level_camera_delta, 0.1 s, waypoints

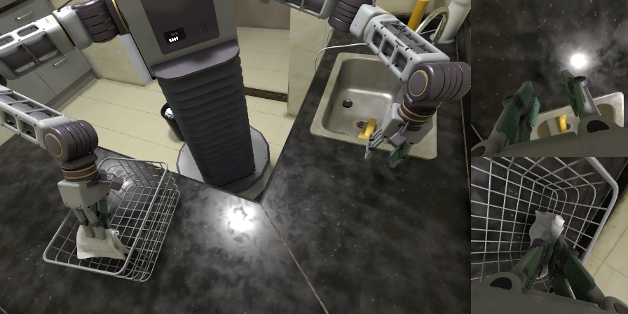R -417 521 217, -10 85 -51, -17 -52 -84, 8. L 321 559 403, -10 99 4, -92 -11 39, 50. Camera 1408, -11 78 61, 99 14 0

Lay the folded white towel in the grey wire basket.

R507532527509500499498 L501500501500500500500
